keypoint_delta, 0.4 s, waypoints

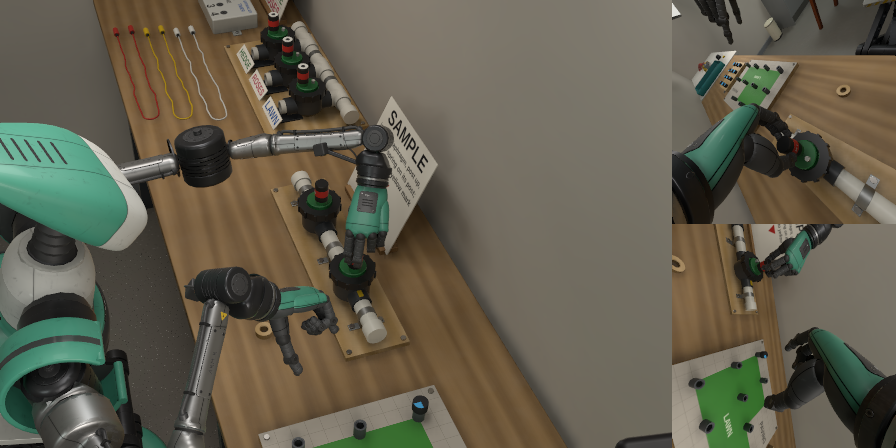R -1 1071 853, 41 87 -28, 56 0 83, 56, tips 15 -2 124, 15 95 125, 6 43 74, -10 40 66, -21 39 59. L 73 1178 1163, 0 100 0, 17 0 99, 24, tips 16 -27 124, 23 -66 125, 6 -65 124, -10 -43 56, -22 -41 51. Base. Camera 1317, 2 69 72, 100 -3 0

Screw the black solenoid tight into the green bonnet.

R499501499503499504498499496t500500500i500500500m500500499r500500500l500500499 L498500499472499511528501493t500507500i500492501m500493501r500501502l501502503 B500500500
